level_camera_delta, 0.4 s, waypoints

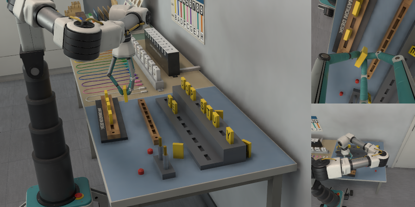R -151 655 1544, -3 100 0, 100 3 6, 7, tips 0 -13 199, 5 6 197, -6 6 197. Base. Camera 813, -3 42 91, 100 6 0

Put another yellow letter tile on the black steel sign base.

R440547463499486501493t500513496i492492496m508492496
